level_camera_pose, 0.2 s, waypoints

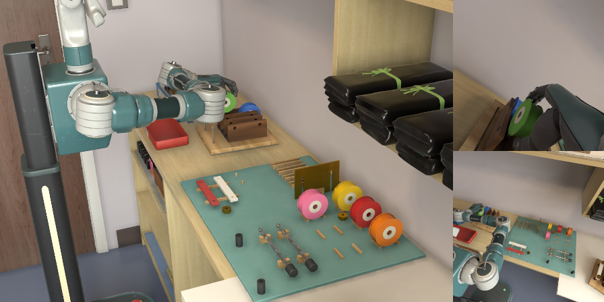R -42 700 1912, 46 88 14, 85 -48 24, 71, tips 15 5 125, 24 90 126, 7 90 125, -10 42 56, -22 42 51. Base. Camera 833, -2 43 90, 100 4 0
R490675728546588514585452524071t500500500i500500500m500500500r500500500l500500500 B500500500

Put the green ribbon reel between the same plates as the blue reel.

R490677728546588514585452524056t501513500i499494500m500493500
